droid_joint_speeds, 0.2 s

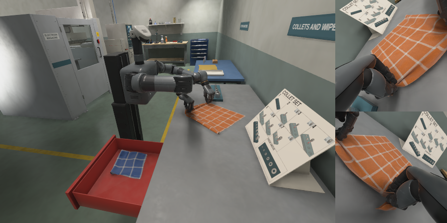R joints 89 31 -86 117 -123 101 -53, 383 29 878, 1 -1 -100, 92 -38 2, 0, tips 16 41 123, 24 54 125, 6 51 122, -13 42 59. L joints 22 73 -31 125 71 -53 3, 522 208 875, 1 0 -100, -69 72 0, 0, tips 17 -38 124, 24 -53 125, 6 -51 124, -13 -42 59. Torso joints 604. Base. Camera 480 -994 1430, -22 85 -48, 97 22 -5

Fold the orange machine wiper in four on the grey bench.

[0.00, 0.00, 0.00, 0.00, 0.00, 0.00, 0.00, 0.69, -0.003, -0.104, 0.020, 0.011, 0.080, 0.006, 0.000, 0.071, 0.011, 0.001, 0.001, 0.013, -0.01, 0.01, 0.01, 0.02, 0.00, 0.00, 0.01, 0.69, -0.004, 0.098, 0.015, 0.006, -0.078, -0.003, 0.000, -0.072, 0.005, 0.001, 0.000, 0.021, 0.000, 0.000, 0.000, 0.00]
